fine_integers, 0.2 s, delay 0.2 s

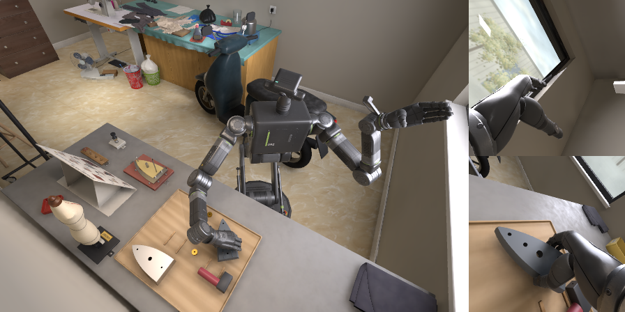R 522 -307 49, 0 0 -100, -9 100 0, 80, tips 16 3 124, 21 96 125, 4 98 125, -12 99 122, -28 104 102. L 412 310 663, 84 -32 44, 0 -81 -59, 96, tips 15 12 123, 21 -106 124, 4 -106 125, -13 -107 122, -28 -104 102. Base. Camera 928 -338 1088, -67 8 -74, 9 100 3
52202,-30736,4931,-1489,31361,29,7964,1585,251,12444,2094,9622,12525,387,9806,12523,-1240,9868,12200,-2772,10402,10238,41201,30985,66294,-13072,7806,-24077,9600,1502,1198,12309,2111,-10566,12424,396,-10619,12530,-1256,-10689,12154,-2814,-10440,10220,0,0,0

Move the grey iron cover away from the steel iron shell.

51641,-30203,2761,-2624,31324,25,6500,1541,3351,12147,2037,7881,12644,369,8756,12519,-1191,9351,12280,-2769,10421,10263,41180,30984,66296,-13064,7804,-24081,9600,1501,1195,12310,2112,-10563,12425,396,-10616,12531,-1257,-10692,12153,-2815,-10438,10222,-4,2,2
